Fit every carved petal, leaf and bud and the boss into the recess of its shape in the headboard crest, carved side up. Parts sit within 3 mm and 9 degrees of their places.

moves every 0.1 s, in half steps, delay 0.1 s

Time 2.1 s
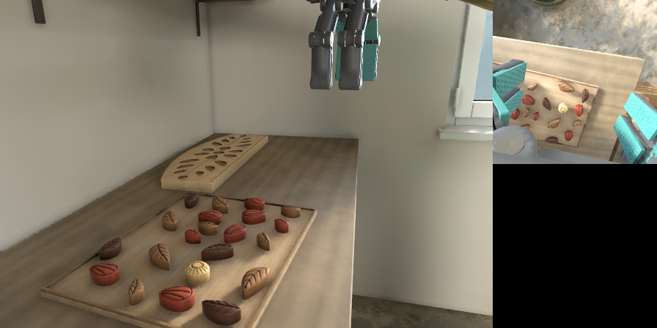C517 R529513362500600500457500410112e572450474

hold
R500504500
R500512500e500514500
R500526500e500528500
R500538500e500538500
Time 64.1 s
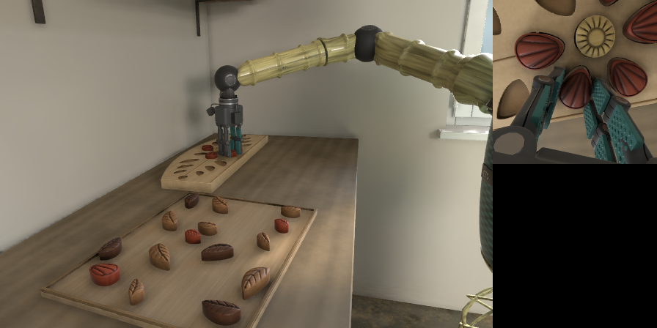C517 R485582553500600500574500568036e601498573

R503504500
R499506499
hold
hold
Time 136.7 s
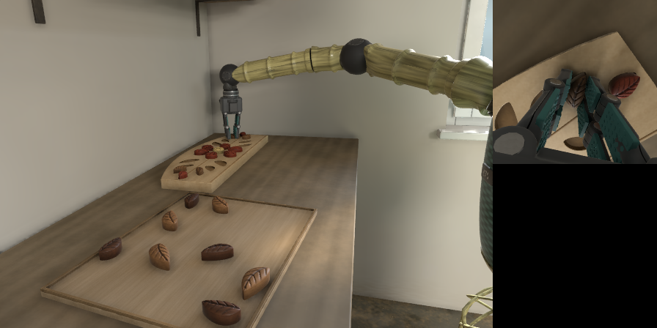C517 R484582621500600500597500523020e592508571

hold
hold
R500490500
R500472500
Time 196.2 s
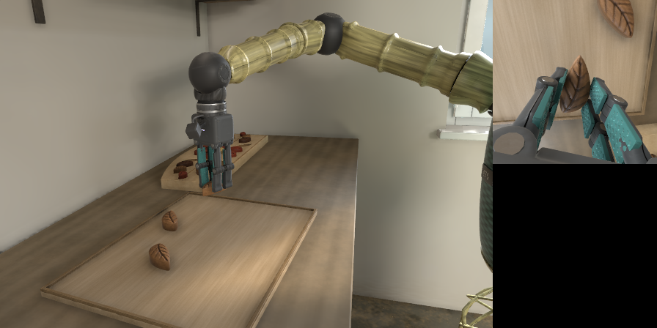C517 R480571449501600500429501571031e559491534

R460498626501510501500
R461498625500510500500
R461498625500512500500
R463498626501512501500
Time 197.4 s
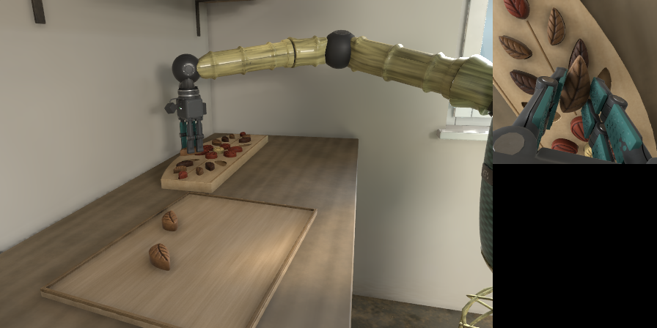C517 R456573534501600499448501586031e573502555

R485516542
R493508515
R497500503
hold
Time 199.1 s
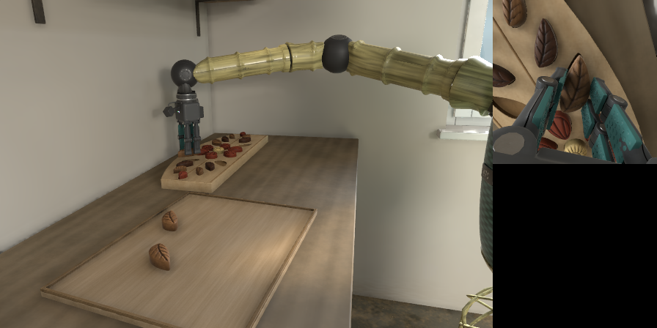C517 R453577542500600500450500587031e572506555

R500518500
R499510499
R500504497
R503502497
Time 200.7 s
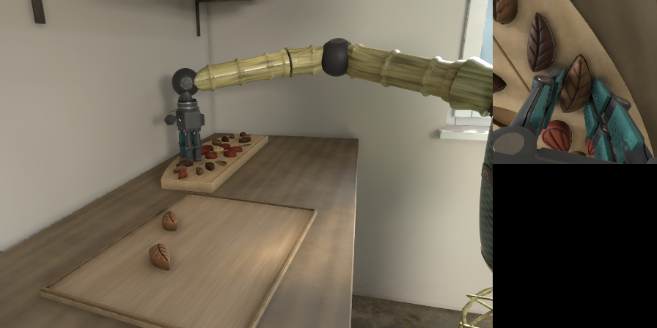C517 R453583542500600500450500587037e572508555

R502464493
R502450462500502500500
R503450425500508500506
R504464391500518500500
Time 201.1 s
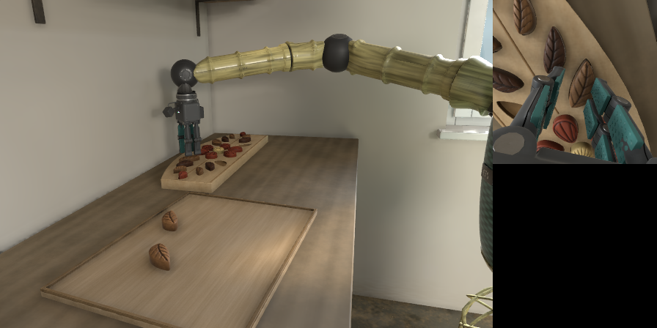C517 R453575536500600500451500587037e572505554

R506484373501528499500
R505496366501536499500e474484467
R506500364500544500500e471484464
R506500364499548499500
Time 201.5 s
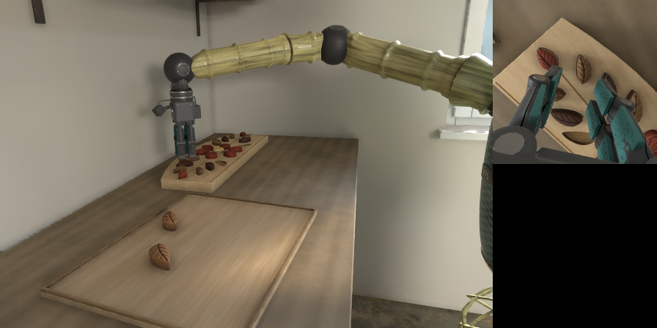C517 R454571508500600501473499596043e568499548

R505498363499550499500
R506500364500550500500
R506500367499548501500
R506498367497548500500
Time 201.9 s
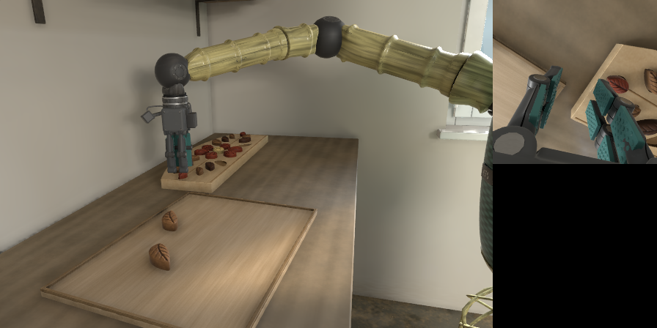C517 R456571478500600501511499599043e560493537

R506498364499550499500
R505500363500550500500
R506500364500548500500
R506500367500548500500
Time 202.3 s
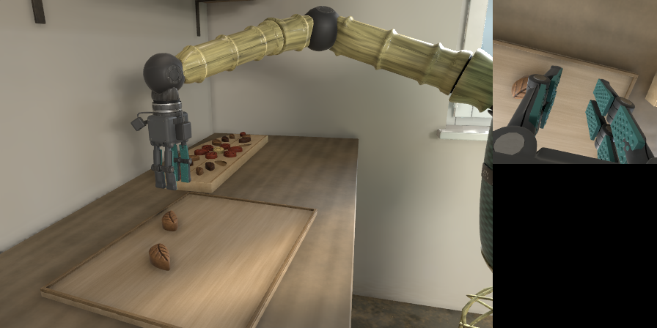C517 R457571448500600501548499588043e551488521

R505500366499550501500e467490413
R506502364499550501500
R506504367500548500500
R506514378500542500500
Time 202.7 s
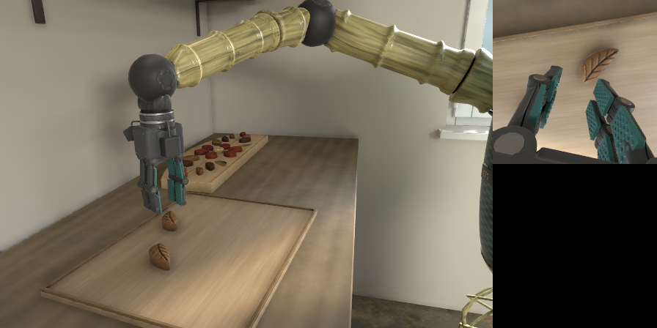C517 R458572418500600500577500564043e544485500

R504526394499534501500
R502528426499522501500
R501522455499514501500
R502512479
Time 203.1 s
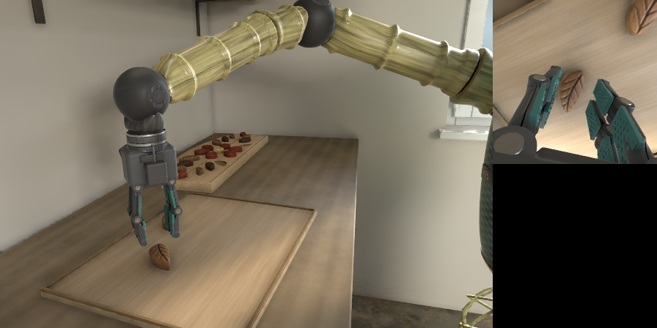C517 R458577397500600501590500545043e539486482

hold
hold
hold
hold
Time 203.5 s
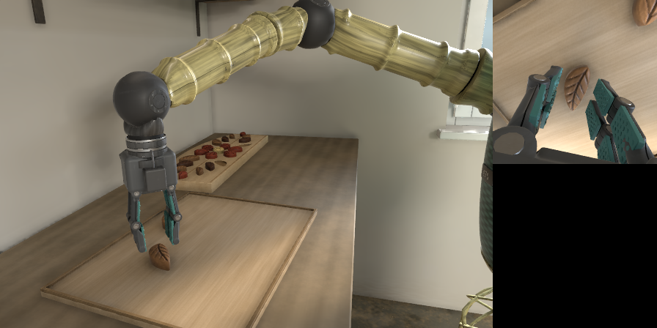C517 R459578396500600500590500543043e538487480

R501500501
hold
R501500501
hold
R500500500
hold
R500506500
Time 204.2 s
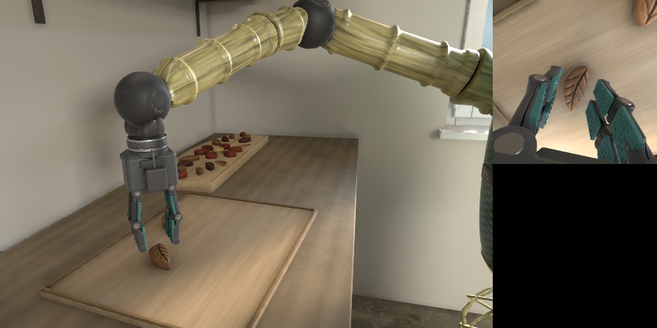C517 R459578396500600500590500543043e538487480

R500516500
R501524499
R501528499500502500500
R500524500
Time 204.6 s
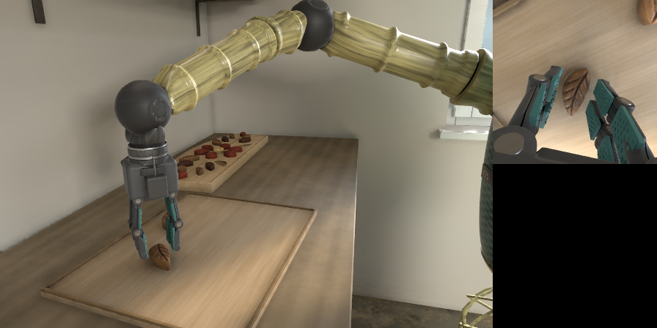C517 R459582396500600500590500543043e538488480

R499516501500500500500
R500506500500500500481
R500502500
hold
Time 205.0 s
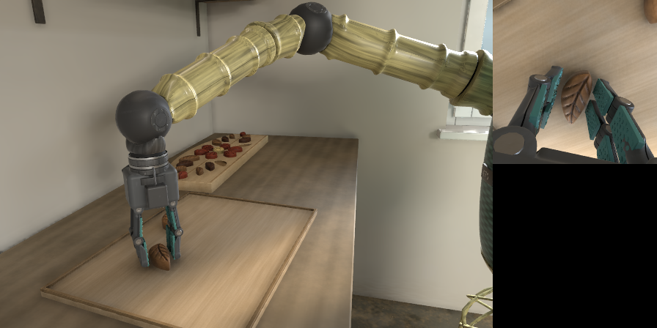C517 R459585396500600500590500543035e537490480

hold
R501490501
R501474501
R504456513500498500490
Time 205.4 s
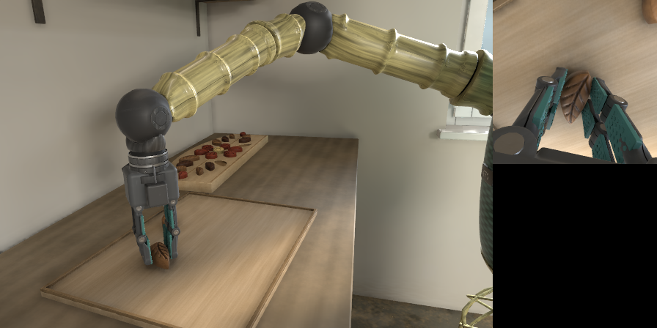C517 R459584396500600500591500543031e537490480

R508440537
R514444572500494500500
R520464605500488500500
R524486621500482497500
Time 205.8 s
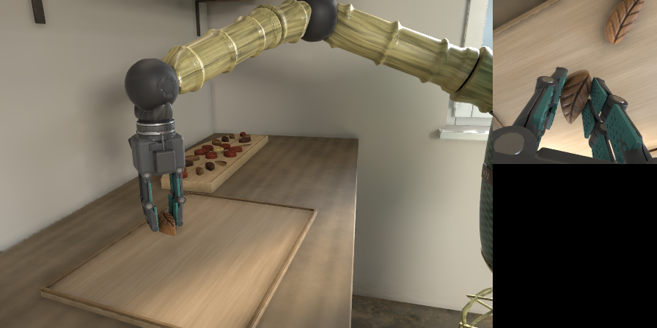C517 R461572408499600500589501546031e541483488

R524496627500478497500
R524498627501472499500
R525500628501466499500
R525500628501464499500
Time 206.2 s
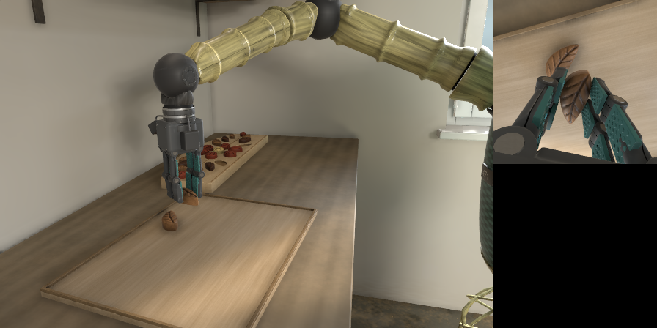C517 R466571436499600500578500562031e550481512

R524500627500464500500
R524500627500464500500
R524500627501464499500
R524500627501464499500e557522584
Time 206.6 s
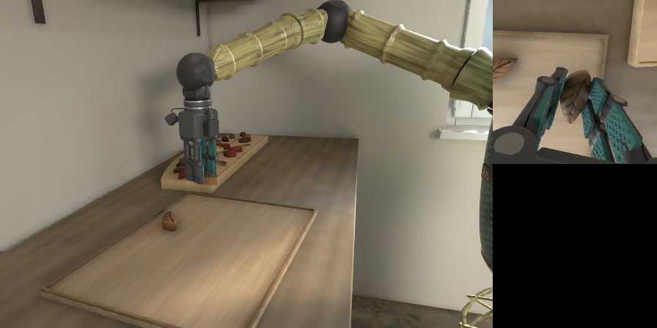C517 R472571464499600500558501582031e562483534

R524498627501464499500e560526581
R524500627500464500500
R524500627500464500500
R524498627501464499500
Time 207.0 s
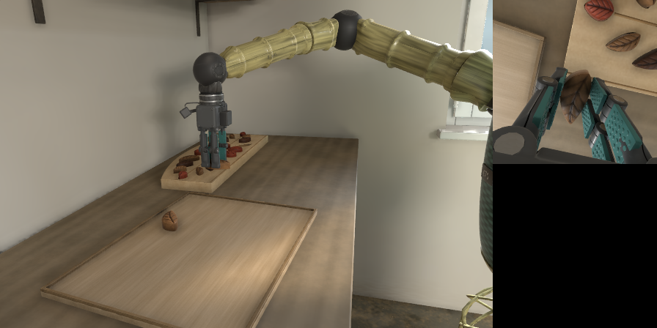C517 R477572493499600499533501594031e576488552

R524498624501464499500
R524500624501464499500
R524500627500464500500
R524498627501466501500
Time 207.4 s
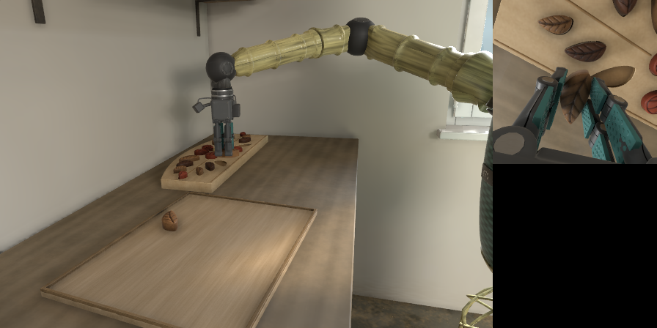C517 R483571521500600500505500600031e591493565

R524498624503466500500
R522498625501464499500e549526534
R522500625501462499500e546528531
R524502627501464501500
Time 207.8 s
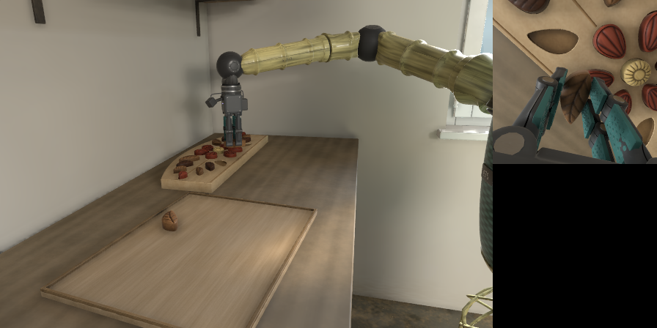C517 R488571550500600500478501597031e603498574

R524500627501468501500
R522502617501474501500
R520510605503478500500
R515516585503484500500
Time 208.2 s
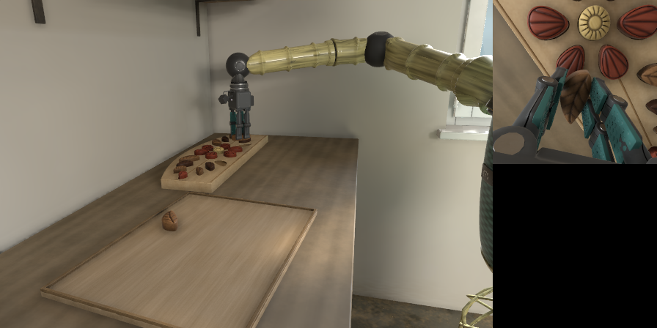C517 R494572577500600499456501590031e613503580

R508516555501492499500
R505512528501496499500
R501504507501498501500
R500498500
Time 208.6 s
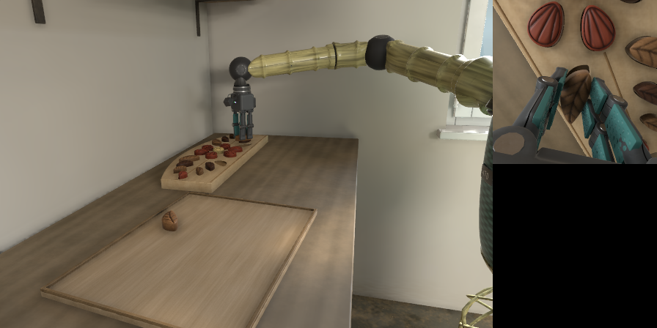C517 R496576588501600500450501587031e615505581

hold
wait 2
R500498497
R499498496
hold
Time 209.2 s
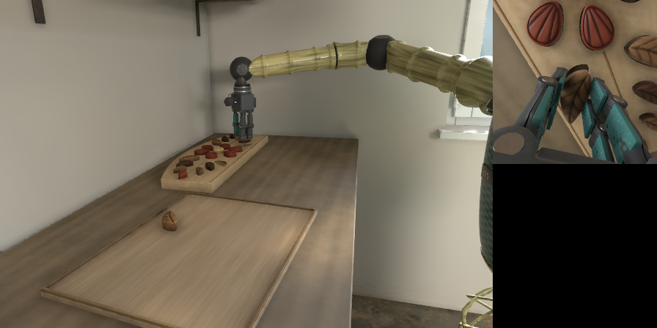C517 R496576588500600500450500587031e615505581

hold
R500498497
hold
hold
R500508500
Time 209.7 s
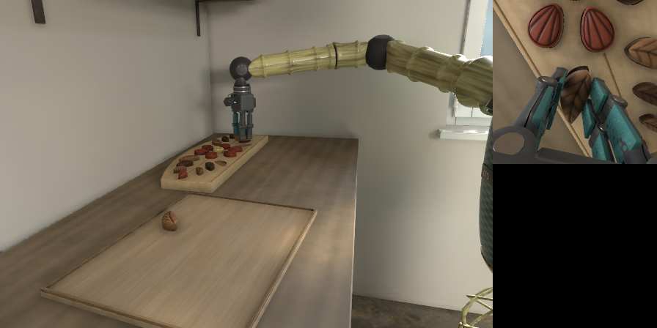C517 R495576588500600500450500587031e615505581

R499518501
R499524501
R500520500
R500512497
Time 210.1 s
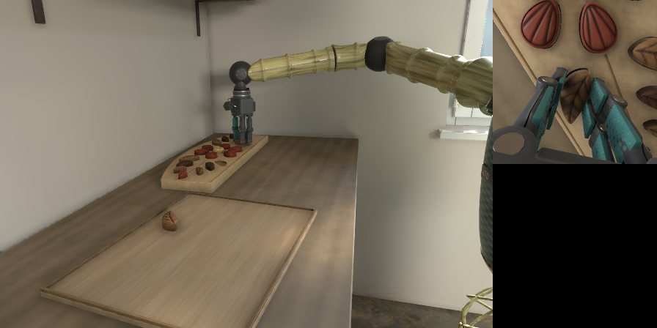C517 R495580588500600500450500587031e614506581

R499506496
R500502497
R504502499
R503502500
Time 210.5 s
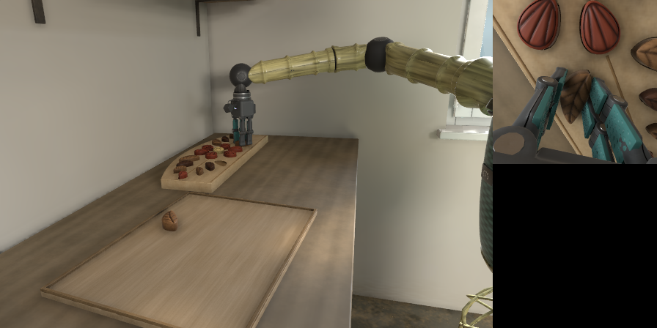C517 R495581588500600500450500587031e614507581

R500504503
R499504499
R499504496
R500502497
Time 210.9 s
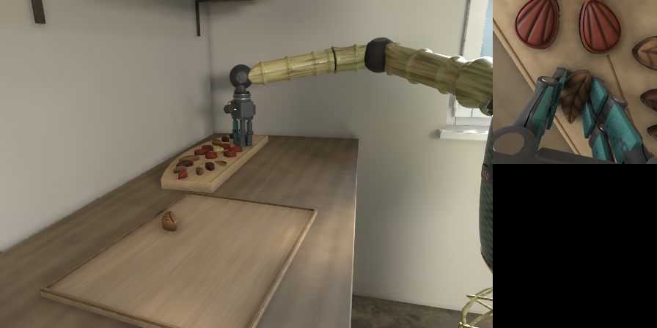C517 R495582588500600500450500587031e614507581

hold
hold
R501500499500500500510
R501500499500500500506
hold
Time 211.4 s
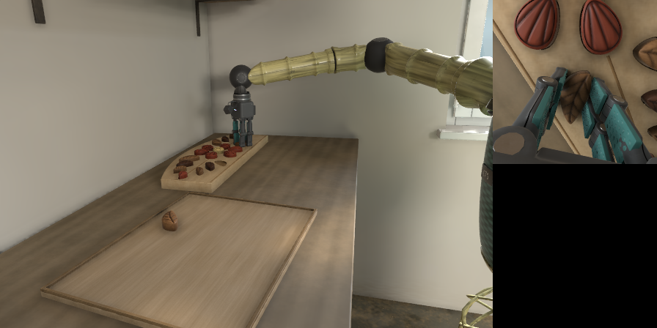C517 R495583588500600500450500587034e614507581

hold
R500488497
R500470497
R495456480500498500500
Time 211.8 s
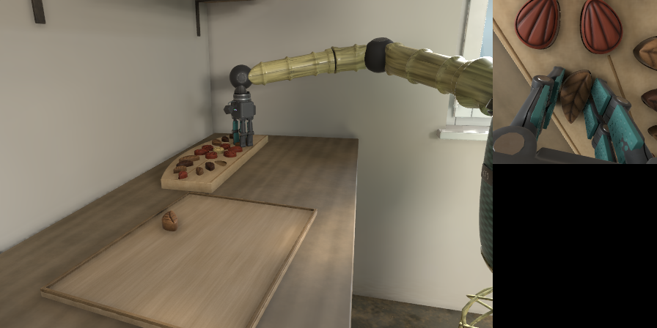C517 R495582588500600500450500587037e614507581

R486448444500496500500
R478456407500492500506e478482488
R473474382501486499500e468486484
R469492369501478499500
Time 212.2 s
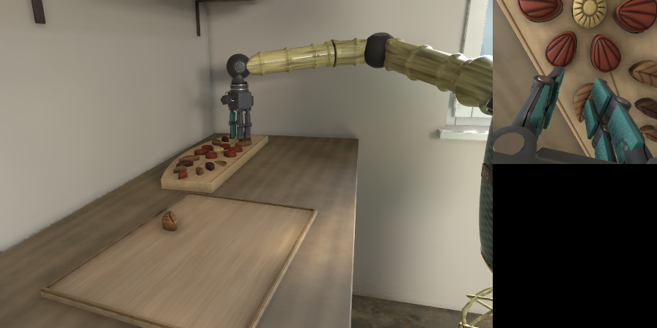C517 R492572577500600500447500585038e612503580

R467498366500470500500
R468500368497466500500
R469500366499466499500
R469500366500464500500
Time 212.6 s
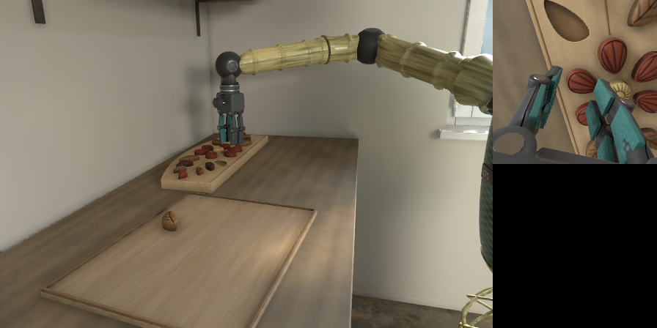C517 R485571548500600500431500572043e602500574

R467498366499464501500
R468498368499464501500e435496457
R469500369500464500500e432498452
R469500366499464499500
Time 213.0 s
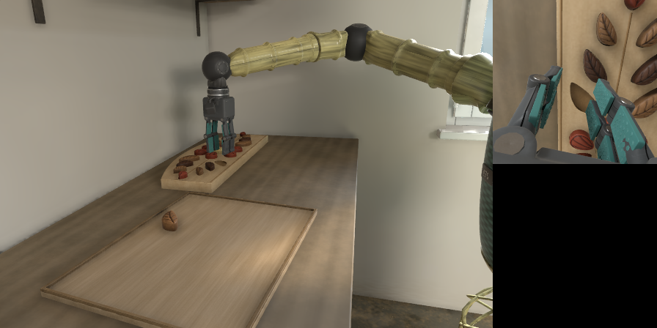C517 R478571518500600501414500550043e588497565

R468500365497464500500
R467498366499464501500
R468500368500464500500
R468500368500464500500
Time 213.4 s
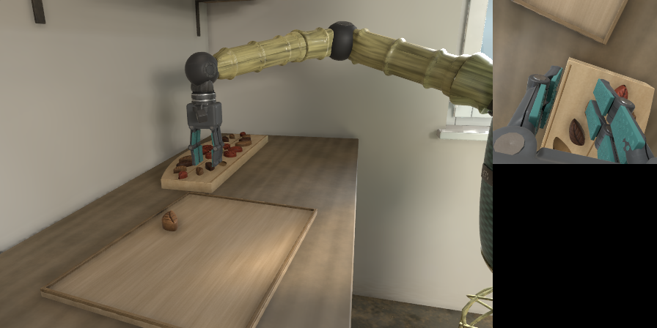C517 R471571488500600500403500524043e572496551

R468500368499464501500
R469500369499466501500
R469502369499466501500
R469510375499468501500
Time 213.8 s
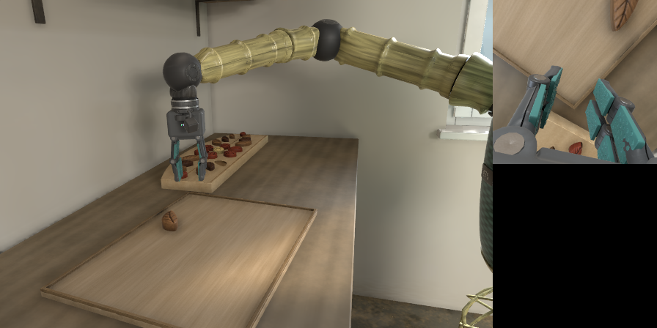C517 R464571459501600500400501497043e556496533

R473522385500474500500e447526418
R478528410501480501500
R486528442500488503500
R494518470499494501500
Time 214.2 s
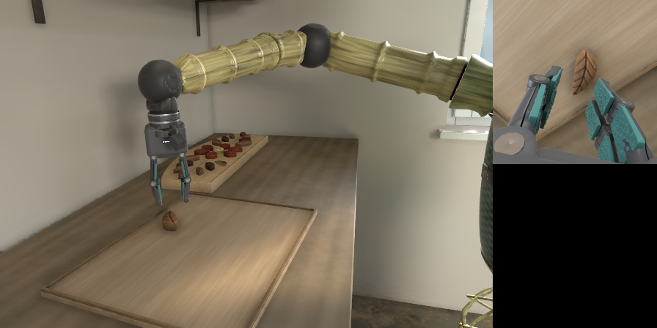C517 R458575434501600501403501476043e544500514

R497506491499498501500
hold
R501500501
hold
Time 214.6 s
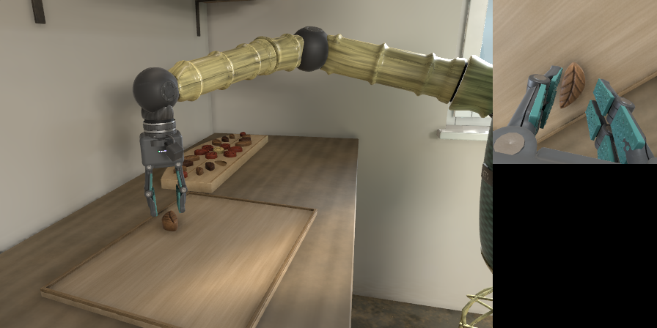C517 R457578430500600500404500474043e543501511

hold
hold
R500500503
hold
hold
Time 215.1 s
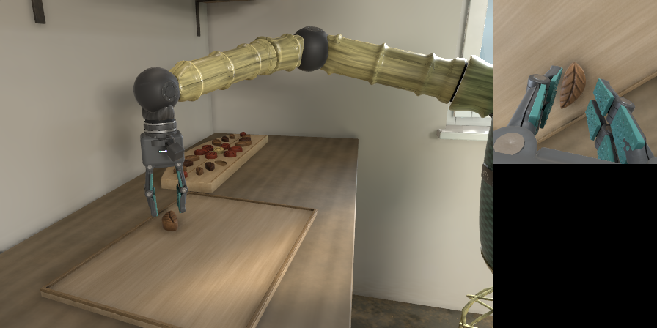C517 R457578430500600500403500474043e543501512

hold
R503512500
R504522499
R501528499
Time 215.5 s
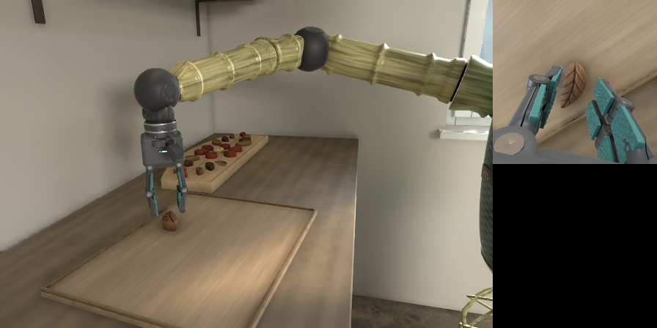C517 R457579430500600500403500474043e543502512

R501526499
R501518499
R500510500500500500481
R500504500
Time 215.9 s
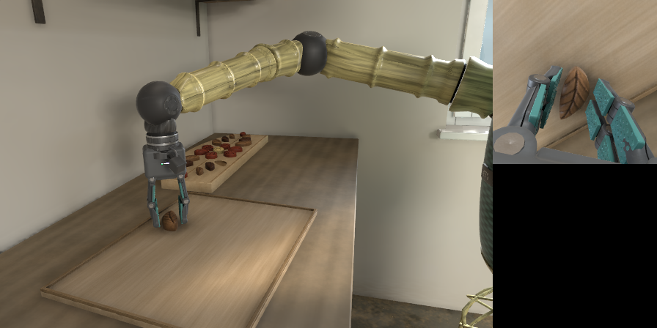C517 R457584430500600500403500474043e542505512

hold
hold
hold
R501492499
R501484499500500500490
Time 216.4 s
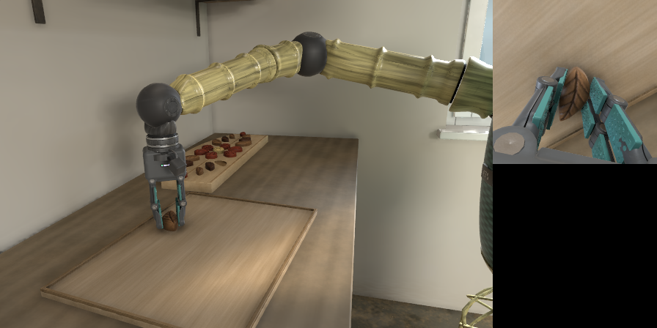C517 R457585430500600500403500474031e542505512

R500472500
R500462503500502500500
R504456518500506500500
R509458536500510500500
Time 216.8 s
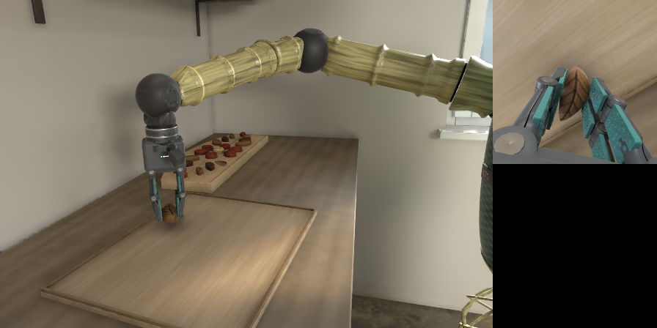C517 R457579431500600500403500474031e543502513

R511468555500520500500
R514478570500532500500
R514488575499546499500
R515494577500556497500
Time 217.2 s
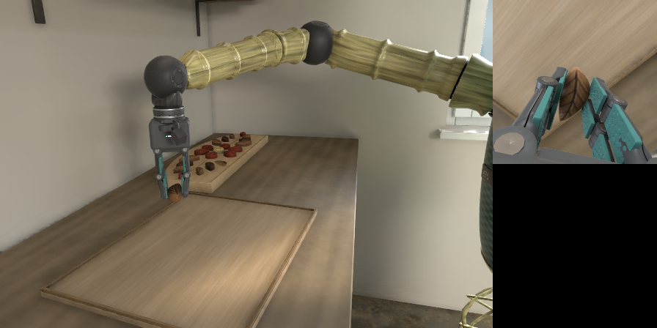C517 R460572442499600500401499490031e549497521

R515496577501562499500
R515500577501568499500
R515498577500570500500
R515500577500568500500
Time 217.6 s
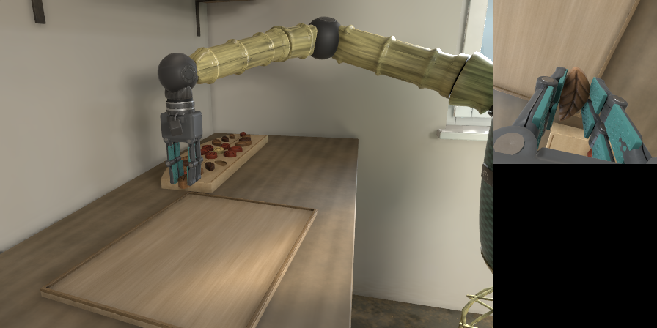C517 R463571459500600500407500537031e556494532

R516498575500568500500
R515498577500570500500
R515498577501570499500
R515500577501568499500
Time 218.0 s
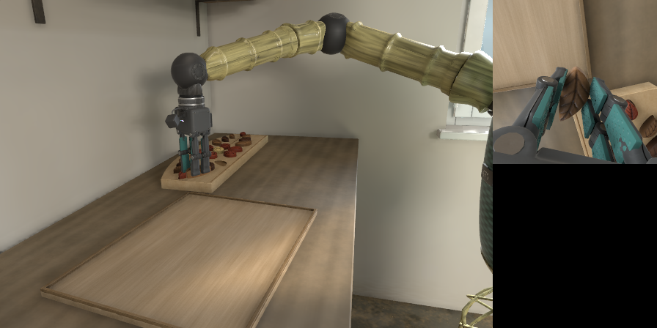C517 R466571477500600500439500579031e565491542

R515498577500568500500e537492536
R516498575500570500500e537496536
R516500575501570499500
R514500575501570499500
